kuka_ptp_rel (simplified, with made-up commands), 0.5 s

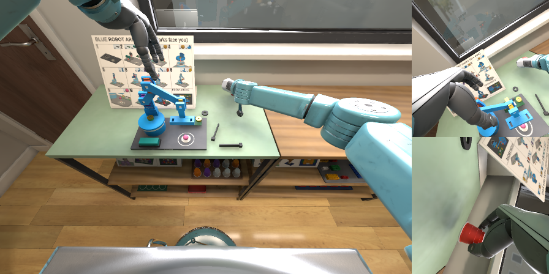R joints 87 20 -93 68 11 -43 13, 768 -139 879, 71 -51 -49, 59 81 0, 20, tips 15 20 124, 16 66 126, 7 44 63. L joints 110 39 -67 112 71 -97 78, 530 133 1101, 2 -19 -98, -99 -11 0, 75, tips 15 -2 124, 24 -92 126, 6 -91 126. Torso joints 228. Base. Camera 178 4 1272, 59 0 -81, 1 -100 0

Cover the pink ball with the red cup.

R: PTP_REL {A1 0.05, A2 -1.12, A3 -0.21, A4 -1.43, A5 0.48, A6 0.15, A7 -0.53}
R: GRIP(4.8)
L: PTP_REL {A1 -0.51, A2 0.85, A3 0.10, A4 -0.24, A5 -0.01, A6 0.70, A7 -0.84}
SET_base({forward -68.9, left -90.5, turn_left -0.15})
